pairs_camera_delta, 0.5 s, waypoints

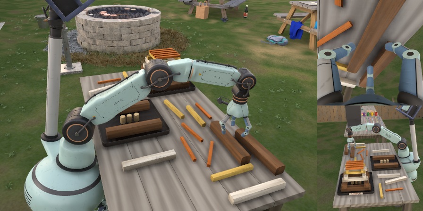R 337 109 1145, -2 85 52, 95 -14 27, 79, tips 0 -47 146, 41 24 146, -41 24 146. Base. Camera 763, 2 -86 -52

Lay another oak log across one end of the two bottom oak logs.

position x=-2 y=+36 z=+22 rotation rx=+0.0 ry=+0.0 rz=-0.1 grip=-23 thumb thumb_x=+0 thumb_y=+13 thumb_z=+0 index index_x=-10 index_y=-6 index_z=+0 middle middle_x=+10 middle_y=-6 middle_z=+0 | base forward=+0 left=+0 turn_left=+0.0
